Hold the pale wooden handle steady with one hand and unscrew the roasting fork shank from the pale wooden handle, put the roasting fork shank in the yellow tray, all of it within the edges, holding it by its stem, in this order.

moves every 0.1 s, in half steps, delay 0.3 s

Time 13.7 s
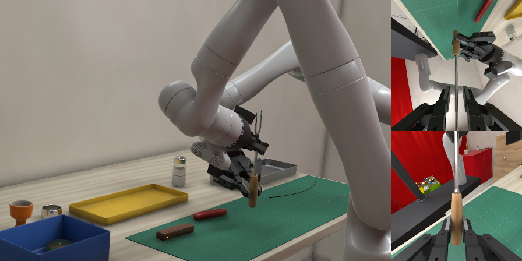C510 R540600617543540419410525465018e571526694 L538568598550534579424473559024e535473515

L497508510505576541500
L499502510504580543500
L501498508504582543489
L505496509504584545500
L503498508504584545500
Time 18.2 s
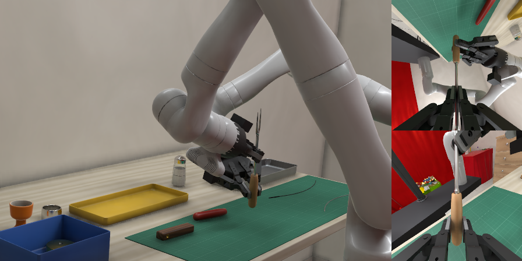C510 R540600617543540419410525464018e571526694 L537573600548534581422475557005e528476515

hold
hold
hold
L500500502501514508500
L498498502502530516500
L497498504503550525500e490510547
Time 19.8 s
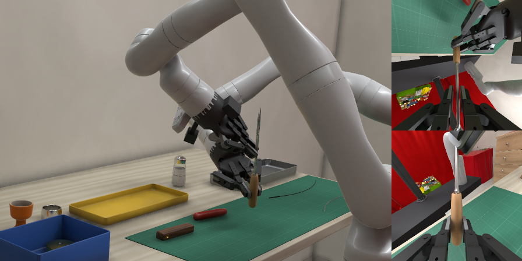C510 R540600617543540419410525464018e571526694 L536572601573566518521453586013e526482537

L509496505504582543500
L508496503506582545500
L508498503506582545500
L510498501506582545500
L510500499506584547500
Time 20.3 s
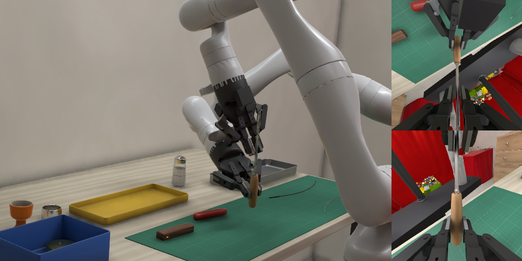C510 R540600617543540419410525464018e571526694 L538571603537590477588473538013e539481551

L508498497506586547500
L508498497506584547500
L506500497506580545500
L508500497507576541487
L507500495506560533500
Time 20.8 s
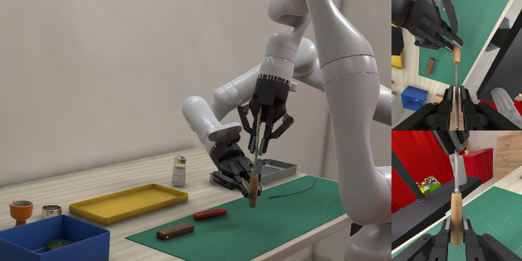C510 R540600617543540419410525464018e571526694 L539571603477594477592513462013e559471547

L507500495503538521500
L502500498500504502500
L500498502498474486500
L494498503496448471500
L494500503495432463500
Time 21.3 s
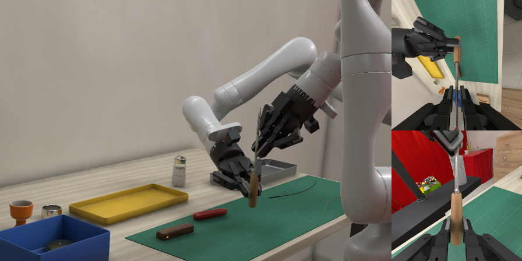C510 R540600617543540419410525464018e571526694 L541571602442581505547539421013e571465533

L492500503495424459500
L494500503496420457500
L492500503496418457500
L492500501496418457500
L490500499496420457500
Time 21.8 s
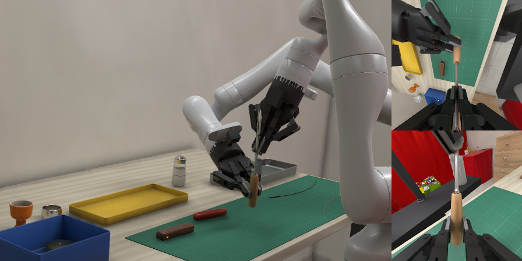C510 R540599617543540419410525464018e571526694 L540571603468593480586519453005e562470545

L492502499496418455500
L492502499494418455500
L492502497494418455500
L495502495496418455500
L495502495496418455500
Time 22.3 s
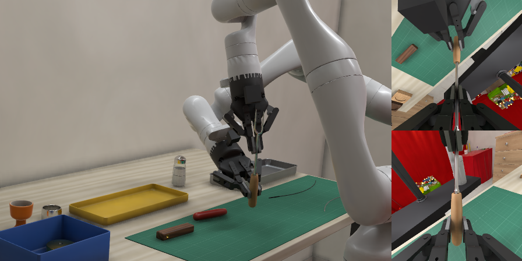C510 R540599617543540419410525465018e571526694 L538571603521594472597484519005e543479552

L495502495494418455500
L497502494494416455500
L499502494494416455500
L499500494496418455500e498484441
L499502494496420457500
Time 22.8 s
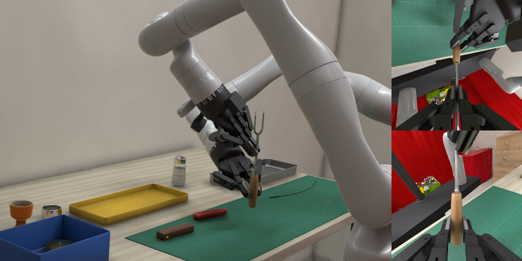C510 R540600617543540419410525465018e571526694 L537572602570571510535454582005e528482541

L501502494495424459500
L501500494495426461500
L501500496495430463510e518482452
L501502496496444469507e515486462
L501502496496464481500e513490478
